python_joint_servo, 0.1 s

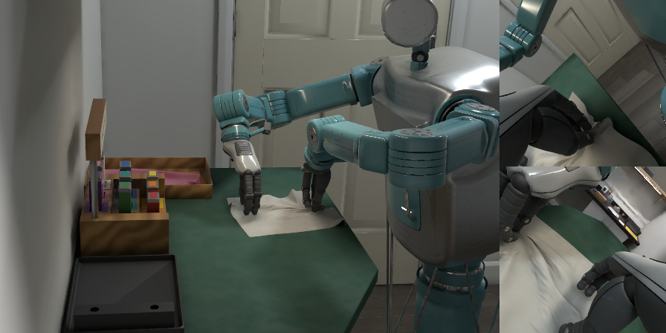R joints 87 14 -64 85 88 -71 -30, 539 57 818, 0 8 -100, -5 100 8, 53, tips 15 12 124, 21 80 125, 4 80 125. L joints 115 50 -101 132 96 -46 -11, 395 80 816, 0 1 -100, 0 100 1, 0, tips 16 -47 123, 21 -61 124, 4 -58 125. Torso joints 132. Base. Camera 853 1527 1416, -20 -93 -32, -98 20 4
right.servo_j([1.520, 0.246, -1.125, 1.481, 1.531, -1.237, -0.531])
right.gripper.move(0.053)
right.move_thumb(0.015, 0.012, 0.124)
right.move_index(0.021, 0.080, 0.125)
right.move_middle(0.004, 0.080, 0.125)
left.servo_j([2.002, 0.868, -1.768, 2.309, 1.676, -0.810, -0.194])
left.gripper.move(0.000)
left.move_thumb(0.016, -0.047, 0.123)
left.move_index(0.021, -0.061, 0.124)
left.move_middle(0.004, -0.058, 0.125)
torso.move(0.132)
base.move(0.000, 0.000, 0.000)

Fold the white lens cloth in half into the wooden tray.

right.servo_j([1.542, 0.220, -1.129, 1.460, 1.529, -1.252, -0.515])
right.gripper.move(0.056)
right.move_thumb(0.015, 0.010, 0.124)
left.servo_j([2.000, 0.869, -1.769, 2.308, 1.674, -0.810, -0.195])
left.move_thumb(0.017, -0.061, 0.117)
left.move_index(0.021, -0.055, 0.122)
left.move_middle(0.004, -0.050, 0.122)
